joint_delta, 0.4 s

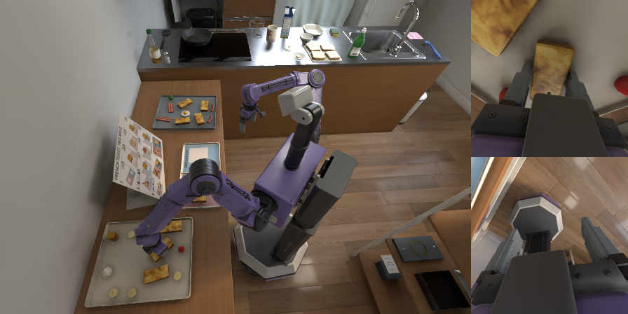R joints 151 53 54 123 -20 -105 91, 379 -191 183, 0 0 -100, 0 -100 0, 94. L joints 151 11 -46 113 33 -48 36, 348 528 23, 0 0 -100, 99 -10 0, 54. Torso joints 574. Base. Camera -46 565 1044, 33 -50 -80, -82 -57 2

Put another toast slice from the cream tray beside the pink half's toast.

L498502501500500503499497 B500500500
